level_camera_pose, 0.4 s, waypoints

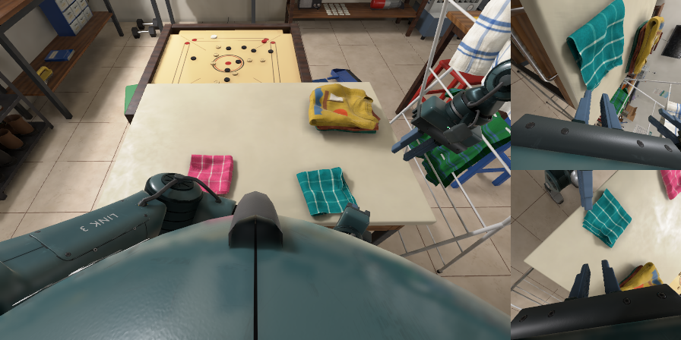R 336 412 340, -32 94 9, -83 -33 45, 22. L 233 532 245, 42 54 73, 26 -84 47, 18. Base. Head 0 55. Camera 1353, 0 82 57, 100 0 0
R584603335468594509417467545022 L558633311542554573526416547018 B500500500 E500500

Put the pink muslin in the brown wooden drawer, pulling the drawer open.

L533616303541572556501439579018
